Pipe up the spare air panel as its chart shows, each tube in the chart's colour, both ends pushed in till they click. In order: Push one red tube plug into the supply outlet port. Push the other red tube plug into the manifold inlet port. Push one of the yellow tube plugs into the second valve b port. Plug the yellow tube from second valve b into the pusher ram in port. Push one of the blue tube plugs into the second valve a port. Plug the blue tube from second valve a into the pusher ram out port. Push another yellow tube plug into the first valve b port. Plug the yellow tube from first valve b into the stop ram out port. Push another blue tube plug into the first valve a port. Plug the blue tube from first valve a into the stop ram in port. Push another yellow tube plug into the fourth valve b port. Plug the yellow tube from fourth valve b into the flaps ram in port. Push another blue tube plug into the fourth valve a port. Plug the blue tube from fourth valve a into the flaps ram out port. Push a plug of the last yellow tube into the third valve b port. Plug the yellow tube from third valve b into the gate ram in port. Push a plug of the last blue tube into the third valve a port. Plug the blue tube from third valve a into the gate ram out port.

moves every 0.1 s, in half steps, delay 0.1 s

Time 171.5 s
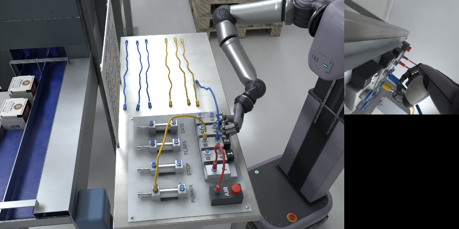C547 R534701419408535483519501402000t515529590i516547591m505536558r492534552e546651513

R503512499i501495498m500500497r500500498
R502516501t501505498r500500498
R501518503t501506498i501494497m500500498r500500498
R499522502t502507497i501493496m500501498r500501498
R499524502i501492496
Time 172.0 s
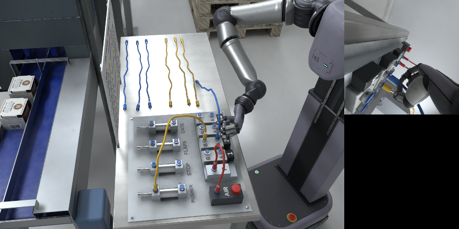C547 R534702419408535482519500402000t513529590i515547592m506536555r492534549e547653513

R499524502t503508497i502491495r500501499
Rm500501499r500501499
hold
Rr500501499
hold
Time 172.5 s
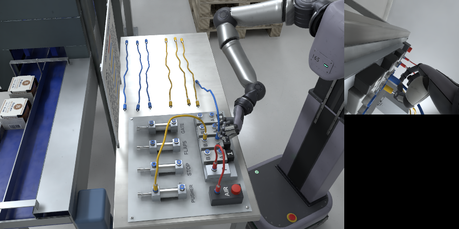C547 R534703419408534482519500402000t512530590i517547592m505538553r492536547e547653513

hold
R502508501
R502500501
R503494499
R502492501
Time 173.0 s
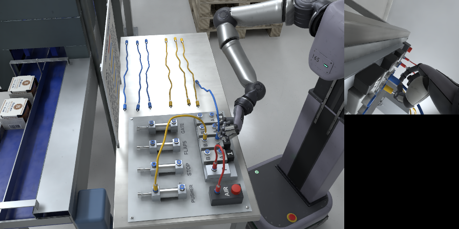C547 R534702419408535482519500402000t513530590i517547592m505538553r492536547e547652513

hold
hold
hold
Rt501508496i500490494
R503500499t500504498i499494496m500499502r500499502
Rt500497500i498502498m500498506r500499504
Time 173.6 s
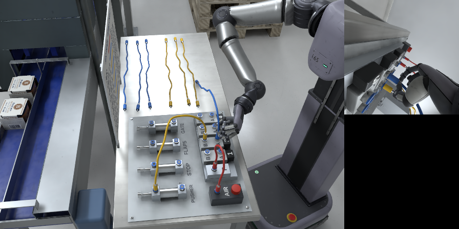C547 R533702419408535483519501402000t515530590i517547592m505538553r492536547e547652513

R504502500t500492501i498509499m500500507r500497506
R505500499t499491501i498511500m500500508r500498506
R509498501t499492501i498509500m500500505r500499505
R521488500t500497500i499504500
R535474504t500499500
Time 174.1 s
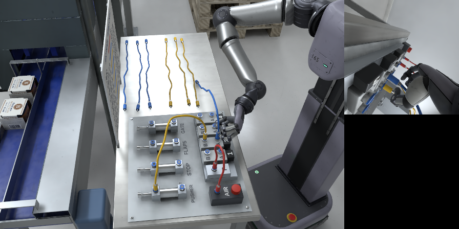C547 R535702419408535483519501402014t514521591i514558591m505536562r492533555e547652513

R541450501498504496500e498492499
R536426498495510493500e496486495
R517396487491520488500e489474482
R500376477487528483500e484464472
R481366468484532479500
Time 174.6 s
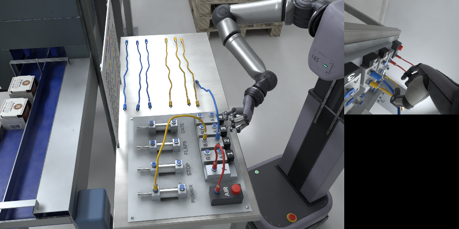C547 R540687418409540489510496401014t514521591i514558591m505536563r492533556e545648511

R471362467481536477500
R462362469482536476500e485442457
R457360475482536476500e489440459
R454366492482536476500e493446475
R451372513481536477500e498448496
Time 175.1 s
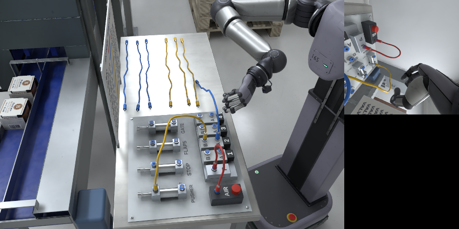C547 R532660413416554505484484403014t514521591i514558591m505536563r492533556e542637503

R452388544482534478500e503458527
R452406572482534478500
R455428599482534478500
R458448617481536477500
R463466629481536477500e534496602
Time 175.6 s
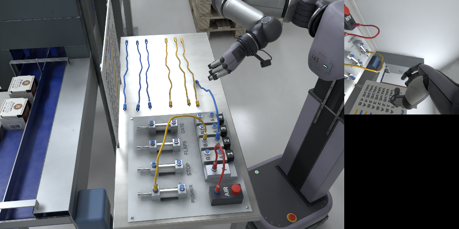C547 R522642428429568516458477412014t514521591i514558591m505536563r492533556e544630513

R466480635481536477500e543506610
R469490639482536476500
R470496640482536476500
R471502638482538476500
R474510637483538477500
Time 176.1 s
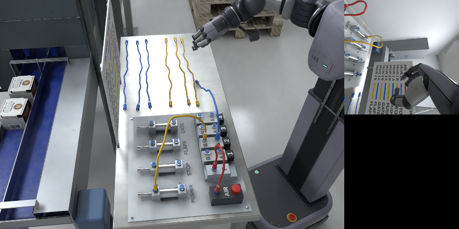C547 R516640456446581522434475429014t514521591i514558591m505536563r492533556e555630536

R480524636483538477500
R484540632482536476500
R494560623482536476500
R500580613482536476500
R508598595482536476500
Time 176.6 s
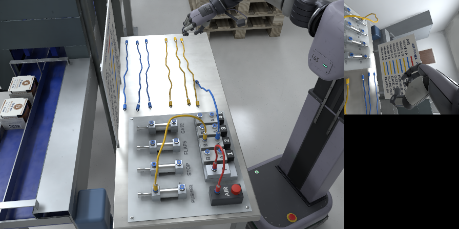C547 R513650482466592522415480451014t514521591i514558591m505536563r492533556e572631553

R515612578482538476500
R521622560482538476500
R526630547482538476500
R528634539482536476500e534496513
R529636533482534478500
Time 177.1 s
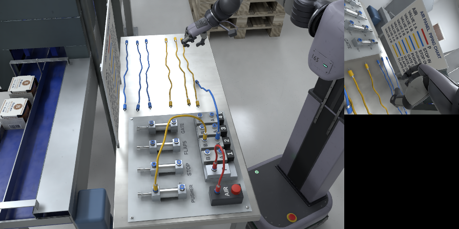C547 R517674495488598515403492477014t514521591i514558591m505536563r492533556e584632559

R530634531486530480500
R531634530488524484500
R528626528
R524616523
R518598517
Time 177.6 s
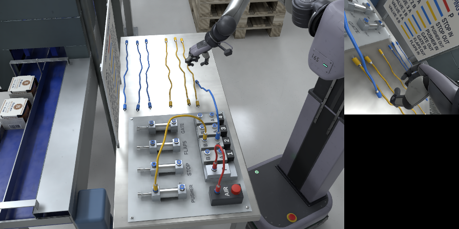C547 R523701501500600509400500493014t514521591i514558591m505536563r492533556e585633560

R510580510
R507552504
hold
hold
hold
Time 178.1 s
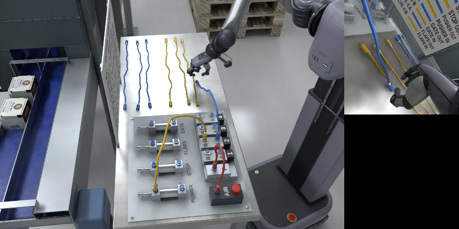C547 R524711503500600509400500492014t514521591i514558591m505536563r492533556e583634559

hold
R497512501497496501500t500501500
R495526501496490500500t500503499i500497499m500500499r500500499
R494542503496488500500t500502500i500498500m499500500r500501500
R496548502496488500500t500503499i500497499m500500499r500500499
R497544501t501506498i501495498m500500498r500500498
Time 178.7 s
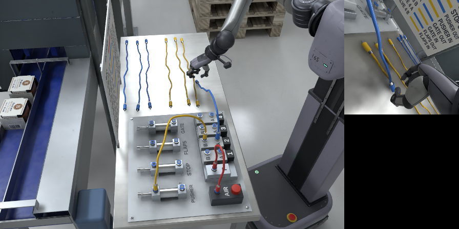C547 R524716503500600507401500488011t514523590i514556591m505536562r492534555e582635559

R500536500t500500499i500499500m500501500r500500501
R500522500t500502499i500497499m500500499r500500499
Rt500497502i500502502m500500502r500500501
Rt500498501m500500501
Rr500500501
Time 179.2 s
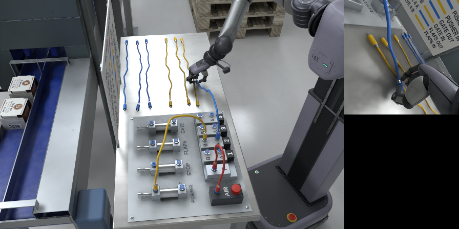C547 R523722503499600506401500485008t514525590i515554591m505536562r492534555e581636558

hold
hold
Rt500504500i500495500
hold
Ri500495500
Rt500503500i500495500
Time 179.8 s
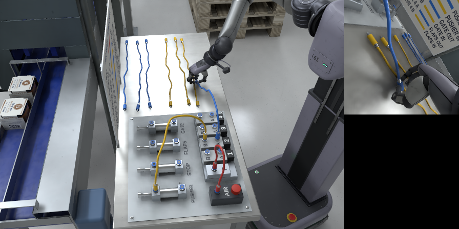C547 R523722503499600505401500485005t514527590i515551592m505537562r492534555e581636558

Ri501495500
Rt500500499i500497498
Rt501505497i502493495m500500498r500500498
Rt502511494i503489492m500500497
Rt502513494i503489493r500500497
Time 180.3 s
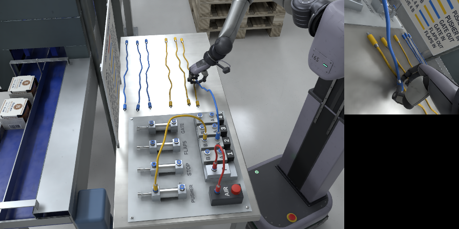C547 R523722503499600505401500485003t515527590i515548591m505537561r492534554e581636558

Rt502514494i503487493m500500497
Rr500500498
Rt501514493m500500497r500500498
Rr500500498
hold
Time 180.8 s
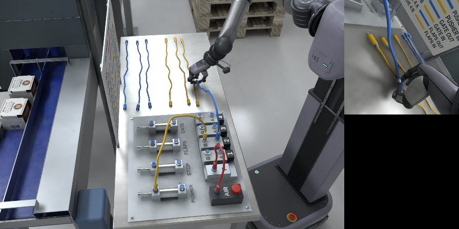C547 R523722503499600505401500485002t515528590i515548592m505537557r492534551e581636558

Rm500500498r500500498
R501496498
R500482496
R499466490i503486491m500501498r500501498
R496454470497500498500
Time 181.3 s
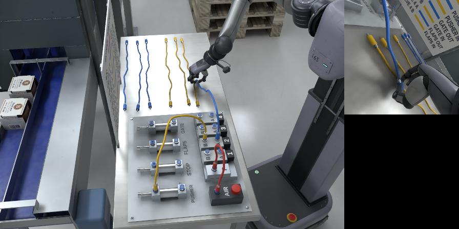C547 R523720503499600505401500486002t514528590i515548592m505537554r492534548e582636558

R491450447490498497500
R484452415481496494500
R479460389474494490500r500501500
R475466370470494488500
R475472363468494488500
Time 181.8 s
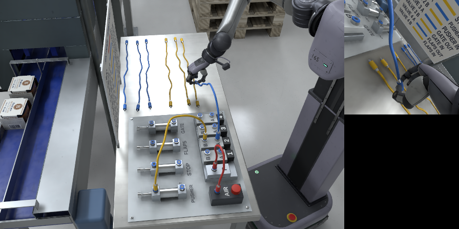C547 R520711487504600493402503483002t514528590i516548592m505538553r492536547e575637555

R474476361468492488500e432528450
R472478360467492490500e433532443
R472480360465492489500e435532437
R470480360465492489500e438530435
R468478359465492489500e440526428
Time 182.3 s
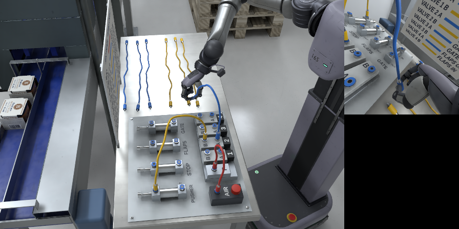C547 R515707458513595471403507477002t514528590i516548592m505538553r492536547e562643543

R468478359467490490500e442528421
R468480359466490492500
R470480360466490492500
R469482362466490492500
R469482362466490492500
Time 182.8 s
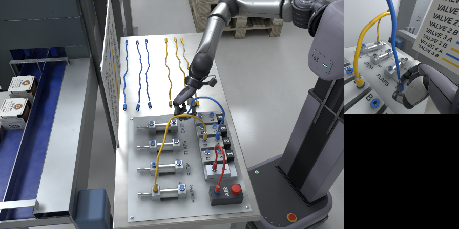C547 R509703429523584451405507468002t514528590i516548592m505538553r492536547e551648526

R470484360466490494500e468530399
R470486360466490494500e473532390
R475490359465492496500e482536386
R482494358465494496500e492538382
R493498360465496496500
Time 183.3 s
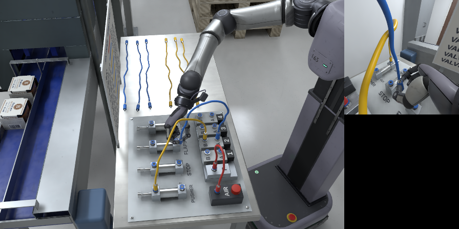C547 R503700401531569435408504460002t514528590i516548592m505538553r492536547e546654504

R501500362467498497500
R505504374471500497500
R506506388476502498500
R507518416484502500500
R506526441
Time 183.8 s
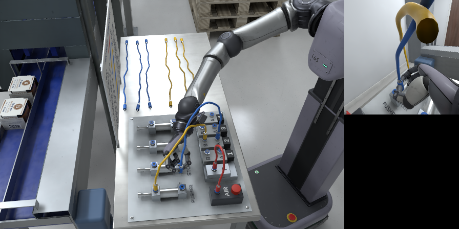C547 R504700376533554423409498459002t513528590i516548592m505538553r492536547e550663481

R505524468
Rt504513493
hold
hold
hold
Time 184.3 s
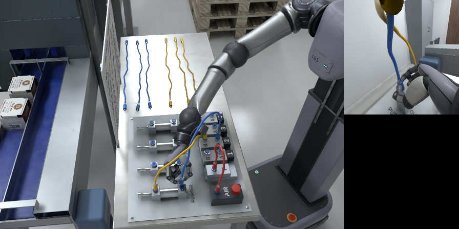C547 R504703372533553422409497460002t514528590i516548592m505538553r492536547e552665476

hold
hold
hold
hold
hold
hold
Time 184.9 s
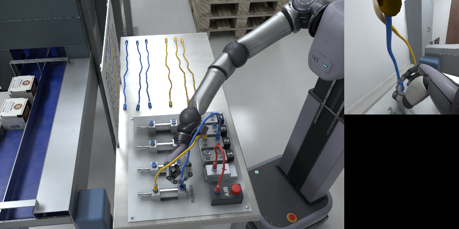C547 R504703372533553422409497460002t515528590i516548592m505538553r492536547e552665476

hold
hold
hold
hold
hold
R504504498490500494500
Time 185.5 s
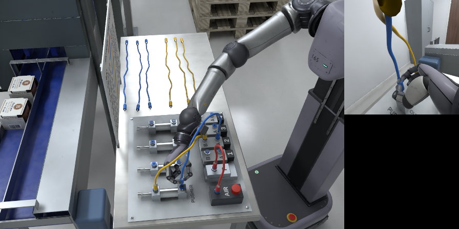C547 R504703372533554422409497460002t515528590i516548592m505538553r492536547e552665476

R504510498483500490500
R505514499483500490500
R504512500
R504510500
R503510499e515516490
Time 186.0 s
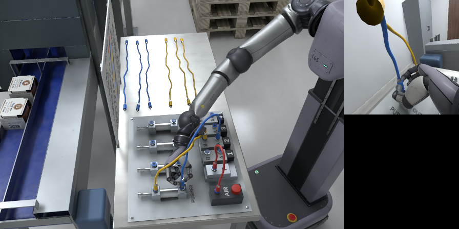C547 R505705372535545418408498460002t515528590i516548592m505538553r492536547e556670474

R504508498497500501500e523522483
R503510499e532530477
R506514501500502500500e536534477
R507518504e535532479
R505516503503502499500e527524485
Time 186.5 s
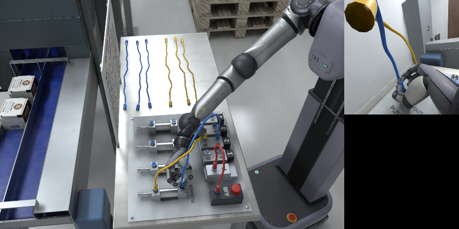C547 R505707371535544417408498460002t515528589i516548592m505538553r492536547e562675470

hold
R503512502
hold
hold
hold
hold
